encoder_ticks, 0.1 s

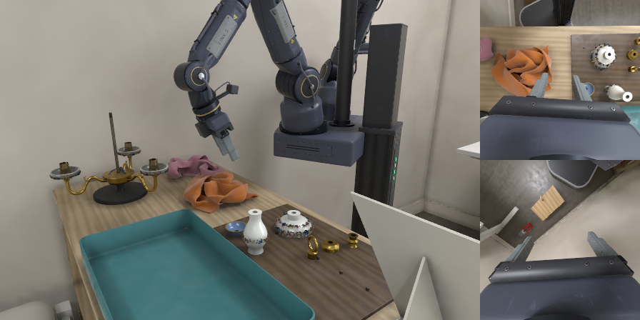R joints 49 -35 -24 119 -20 74 -9, 42 -439 346, 0 0 -100, 87 50 0, 110. L joints 61 16 -14 104 -8 64 -9, 125 504 179, -21 -36 -91, -86 51 -1, 48. Torso joints 573. Base. Camera -373 1233 430, 51 -81 -29, -85 -53 -2
2608,1654,1777,3406,1818,2890,1944,110,2740,2233,1894,3236,1955,2781,1946,48,573,0,0,2048

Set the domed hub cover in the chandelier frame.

2608,1654,1777,3406,1818,2890,1945,110,2811,2242,1847,3226,2082,2817,2019,51,573,0,0,2048
